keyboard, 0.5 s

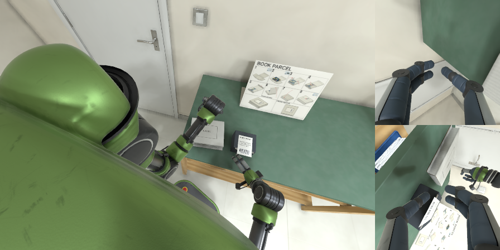R 254 720 201, -32 40 86, -48 -85 21, 29, tips 0 -24 145, 12 23 147, -12 22 147. L 104 682 532, 0 54 84, -18 83 -53, 14, tips 0 16 146, 12 -15 146, -12 -15 147. Base. Camera 809, 0 87 49, 100 0 0

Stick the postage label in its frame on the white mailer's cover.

R> d28 r6 s9 k1 e11 j9 L> a19 f12 s7 k2 q29 l12 x1
